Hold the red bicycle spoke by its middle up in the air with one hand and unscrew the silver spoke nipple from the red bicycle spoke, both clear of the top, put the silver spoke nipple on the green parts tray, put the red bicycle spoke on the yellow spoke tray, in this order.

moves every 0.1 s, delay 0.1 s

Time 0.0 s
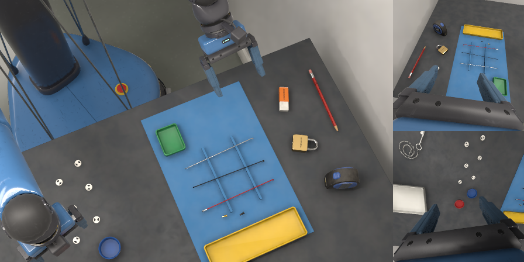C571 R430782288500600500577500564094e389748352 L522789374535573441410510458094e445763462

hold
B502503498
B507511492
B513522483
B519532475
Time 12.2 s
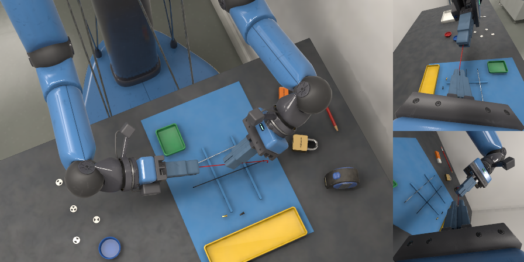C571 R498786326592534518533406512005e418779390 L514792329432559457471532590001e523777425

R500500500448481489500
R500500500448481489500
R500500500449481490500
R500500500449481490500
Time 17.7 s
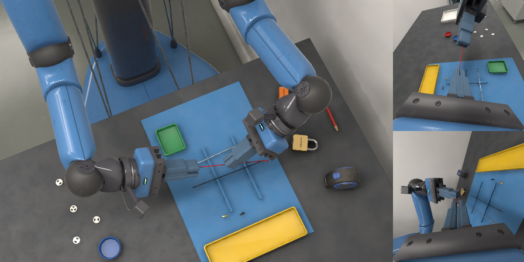C571 R498786325592534517481580444005e418779390 L514792329432559457471532590001e523777425

R500500500477491496500
R500500500457484492500
R500500500448481490500
R500500501447480489500
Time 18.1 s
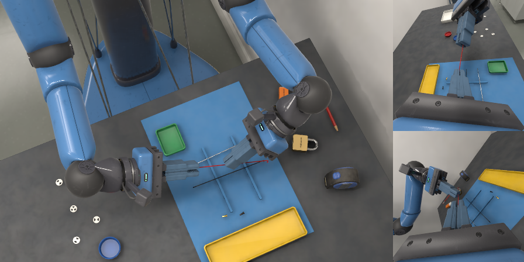C571 R498786325592535517502540408005e418779390 L514792329432560457471532590001e523777425

R500500501446480489500
R500500500446480489500
R500500500446479490500
R500500500446480490500
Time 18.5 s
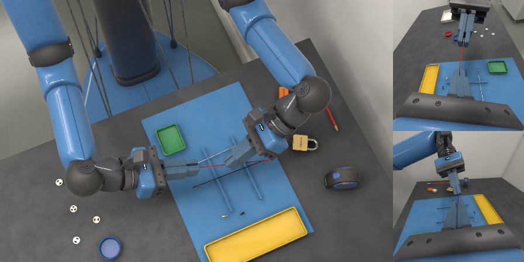C571 R498786325592534518532458415005e418779390 L514792329432560457471532590001e523777425

R500500500446480489500
R500500500446480489500
R500500500446480490500
R500500500446480490500 L500499501499501500500
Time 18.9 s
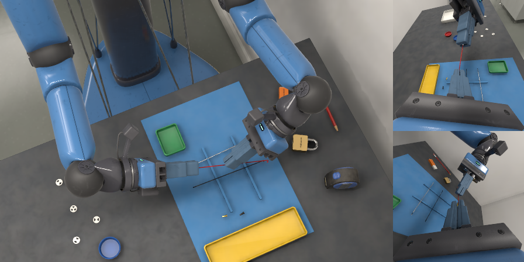C571 R498786325592534518537408485005e418779390 L514792329432560457471532590001e523777425

R500500499446480490500
R500500499446480489500
R500500500446480489500
R500500500446480489500
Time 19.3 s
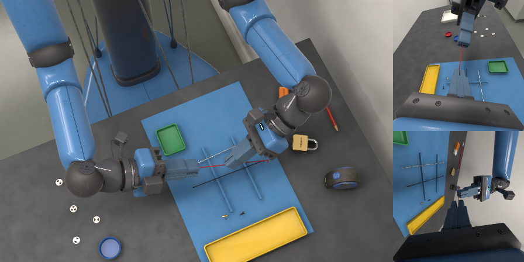C571 R498786325592534518514427567005e418779390 L515792329432559457471532590001e523777425

R501500500446480490500
R501500499446480490500
R500499500446480489500
R500499500446480489500 L499500500
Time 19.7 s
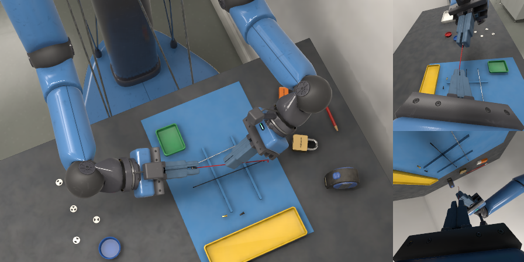C571 R498786325592535518481500598005e418779390 L515792329432559457471532590001e523777425

R500500500446480489500
R500500500446480489500
R501500500446480489500
R501499500446480489500
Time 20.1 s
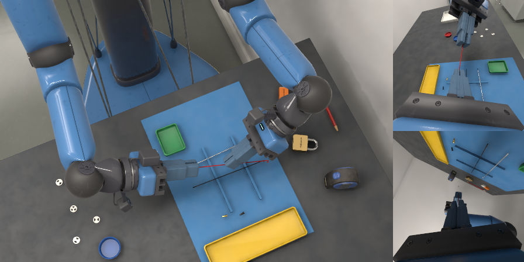C571 R498786325592535518462574556005e418779390 L515792329432559457471532590001e523777425

R500499500446480489500
R500500500450481490510
R500500500469489494508
R500500500489496498500
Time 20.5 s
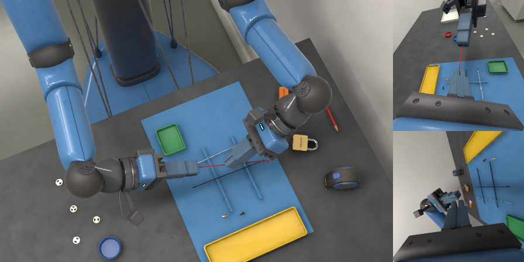C571 R498786325592535518467594487006e418779390 L514792329432559457471532590001e523777425

hold
hold
hold
R500500501523509504500
R500500501546518509500
